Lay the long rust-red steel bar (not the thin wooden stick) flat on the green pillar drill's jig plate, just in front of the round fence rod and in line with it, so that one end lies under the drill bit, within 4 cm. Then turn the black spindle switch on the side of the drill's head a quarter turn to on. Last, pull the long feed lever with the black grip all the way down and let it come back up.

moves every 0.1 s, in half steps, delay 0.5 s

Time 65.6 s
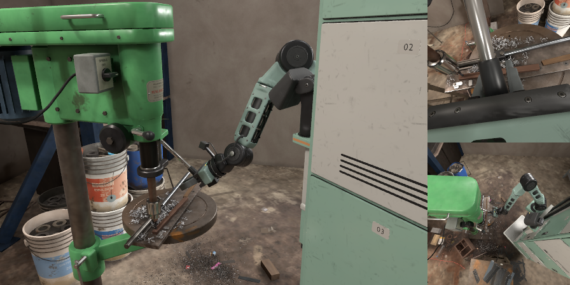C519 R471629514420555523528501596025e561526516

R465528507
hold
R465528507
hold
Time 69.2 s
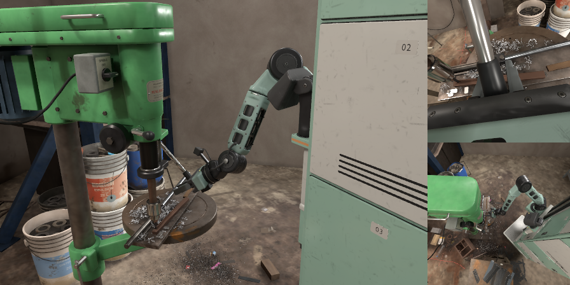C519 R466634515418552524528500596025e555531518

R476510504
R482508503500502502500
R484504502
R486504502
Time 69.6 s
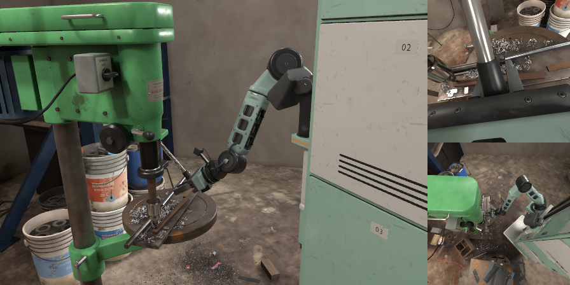C519 R466634515418552524528500596025e555531518

R488502501500502500500
R488502501
R488502501502502500500
R488502501
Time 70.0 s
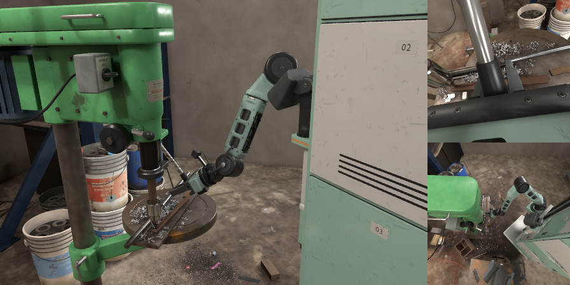C519 R463636516417550524528500596025e553534519

R488502501502502500500
hold
hold
hold
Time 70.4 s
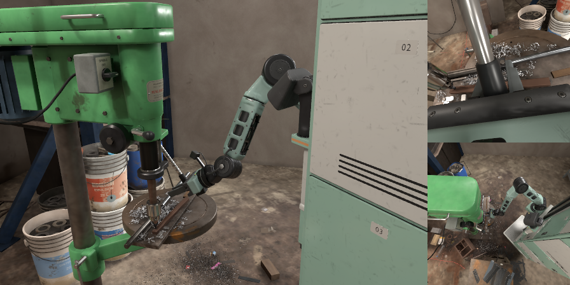C519 R461637517416549524528500596025e551536520

hold
hold
hold
hold
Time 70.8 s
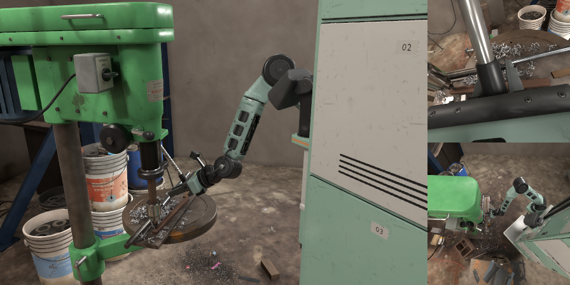C519 R461637517416549524528500596025e551536520

hold
hold
hold
hold
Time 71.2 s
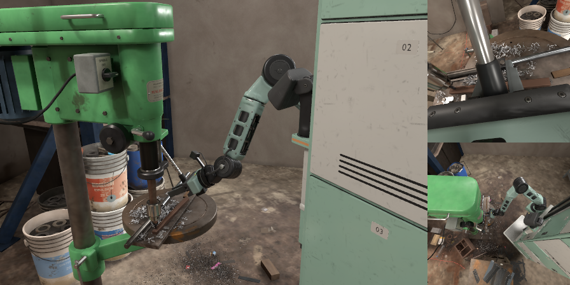C519 R461637517416549524528500596025e551536520

hold
R499498496500502498500
R511492493499502494500
R528480489498502490500
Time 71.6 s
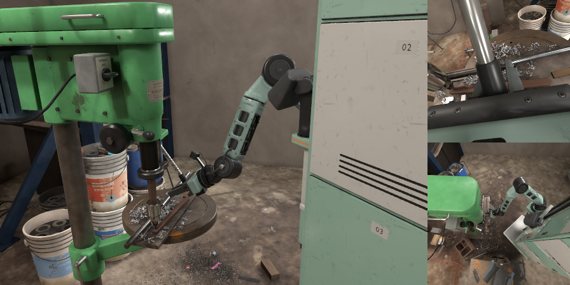C519 R461637517416549524528500596025e551536520

R543468483497502488500
R553458480497502486500
R555452480496502485500
R555448480496500483500
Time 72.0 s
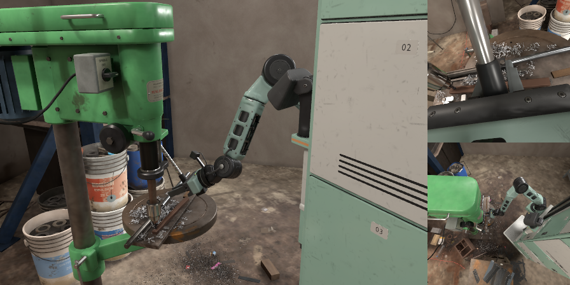C519 R461637517416549524528500596025e551536520

R551446481496500483500
R547444484497500482500
R544444485498502484500
R538444488498502484500
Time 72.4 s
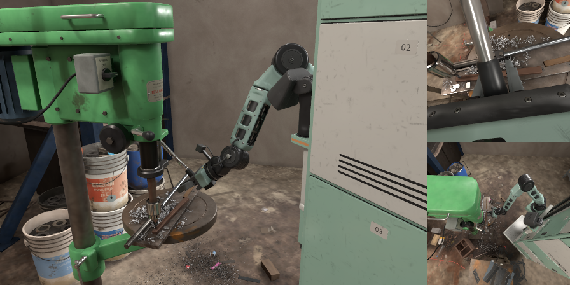C519 R470631514421557523528501596025e559528517

R534446489498502486500
R526450489499500488500
R520456491498500490500
R516460492498500492500
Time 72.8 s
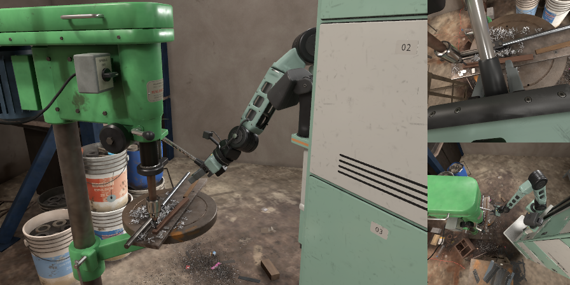C519 R481621511428567521528501596025e573516509

R513464493499500494500
R509474494499500496500
R505484495
hold
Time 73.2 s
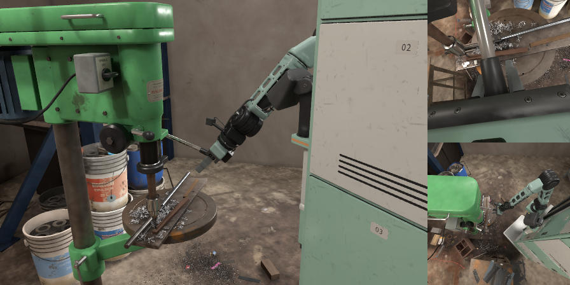C519 R487611509435574519529500596025e586510500

hold
hold
hold
hold
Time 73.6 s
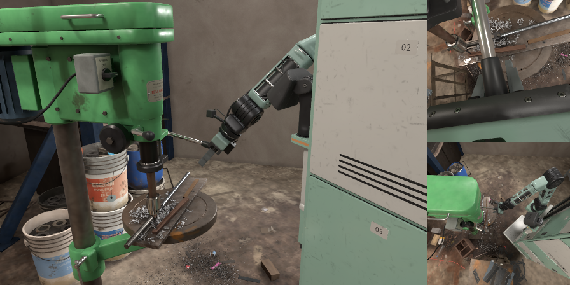C519 R489606508439577518529500596025e592508500

R501498498
hold
hold
hold
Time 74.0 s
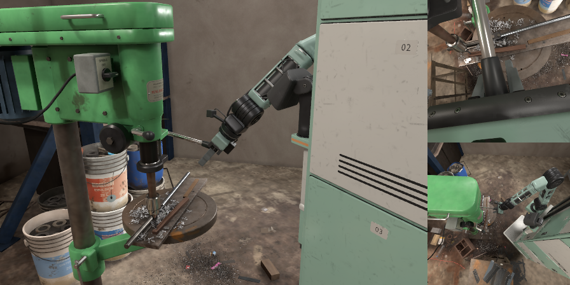C519 R489606508439577518529500596025e592508500

R501498498500500500521
hold
hold
hold
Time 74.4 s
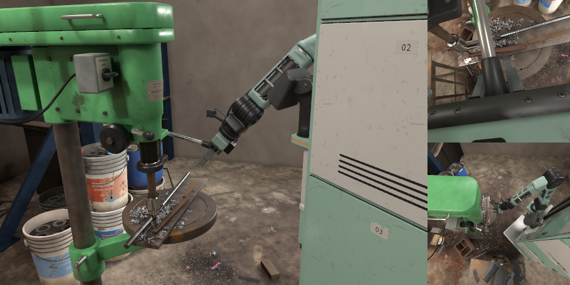C519 R489606508438577518529500596025e592508500

hold
hold
R500500500500500500506
R506492499
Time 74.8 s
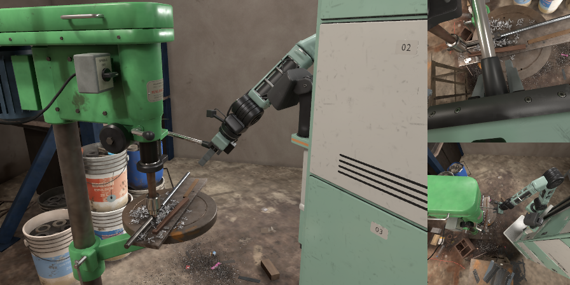C519 R489606508439577518529500596025e592508500

R511482495500500500506
R522466490
R534454487502500500506
R546442486
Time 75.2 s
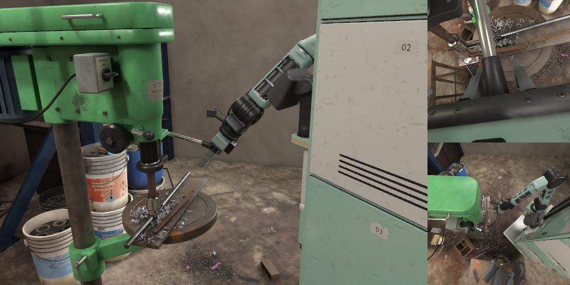C519 R489606508438577518529500596051e592508500

R554436484500500500507
R555432482
R555430480
R551434483
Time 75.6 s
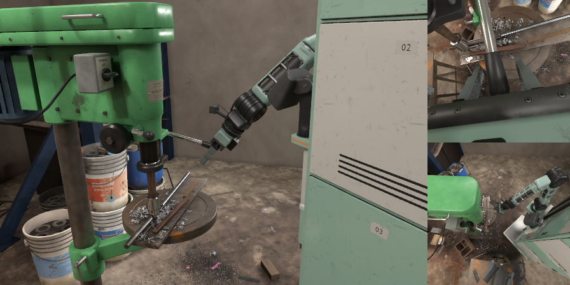C519 R492602507438577518529500596063e596507499

R546442486
R532458490
R523472492
R511486495
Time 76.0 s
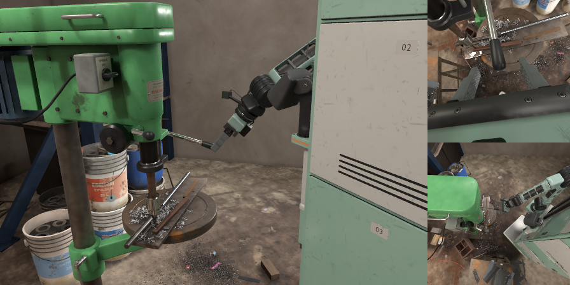C519 R503589504438576518529500596071e612505494

hold
hold
hold
hold
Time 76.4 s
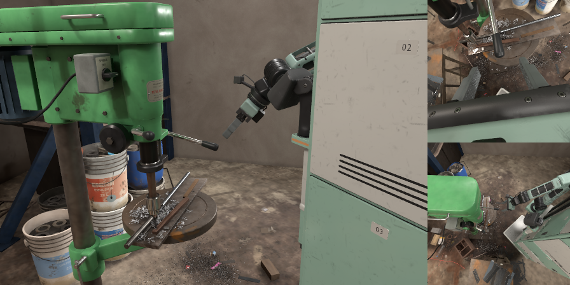C519 R511579501438576518528500596071e627505490

hold
hold
hold
hold
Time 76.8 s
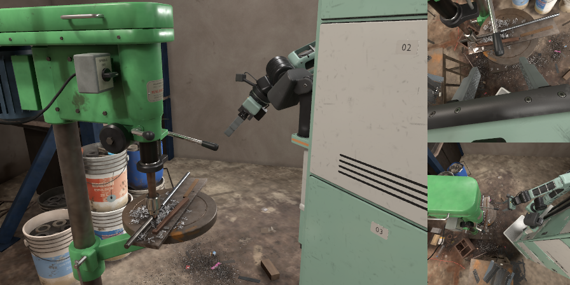C519 R512577501438577518529500596071e629505490

hold
hold
hold
hold
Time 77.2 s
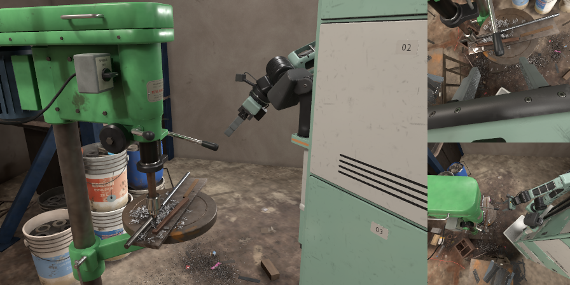C519 R512577501438577518529500596071e629505490

hold
hold
hold
hold
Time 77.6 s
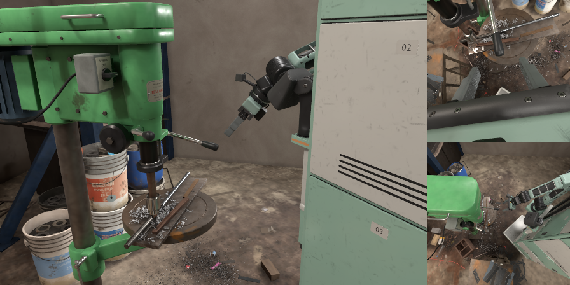C519 R512577501438577518529500596071e629505490

hold
hold
hold
hold
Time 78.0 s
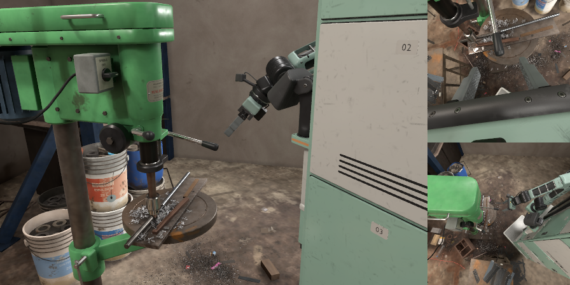C519 R512577501438577518529500596071e629505490

hold
hold
hold
hold
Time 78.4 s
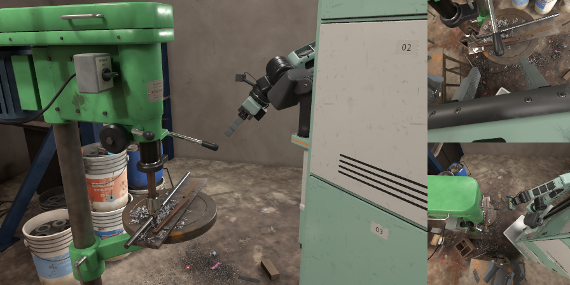C519 R512577501438577518529500596071e629505490

hold
hold
hold
hold
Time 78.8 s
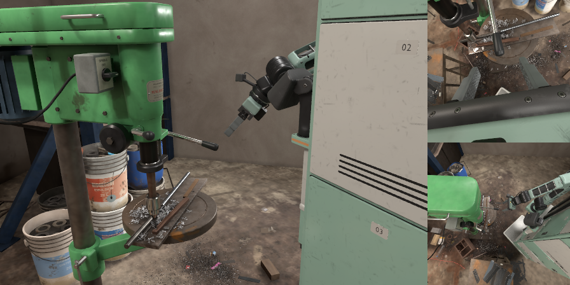C519 R512577501438577518529500596071e629505490

done
